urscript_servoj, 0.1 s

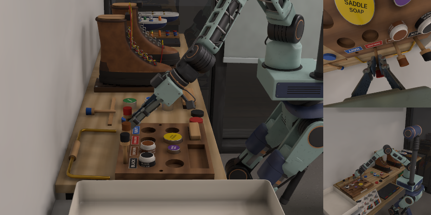R joints -53 46 -4 88 -66 33 105, 582 425 89, 70 -1 -72, 2 100 0, 10. Torso joints 330. Base. Camera 536 1825 687, -3 -93 -37, -100 3 1
servoj([-0.9284, 0.8076, -0.0757, 1.5400, -1.1498, 0.5844, 1.8356])
rq_move(236)
set_torso([0.330])
set_base([0.000, 0.000, 0.0000])

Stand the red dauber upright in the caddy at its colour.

servoj([-0.9326, 0.8165, -0.0821, 1.5408, -1.1575, 0.5769, 1.8491])
rq_move(255)
